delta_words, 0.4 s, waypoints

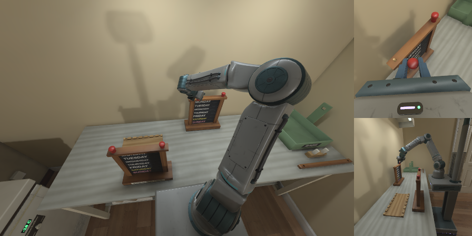R 139 438 630, 44 70 56, 77 1 -63, 26. Base. Camera 799, 0 71 71, 100 0 0

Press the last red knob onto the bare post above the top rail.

R left 28 up 1 away 64 tipaway 3 ccw 14 tipright 2 close 26 B500500500
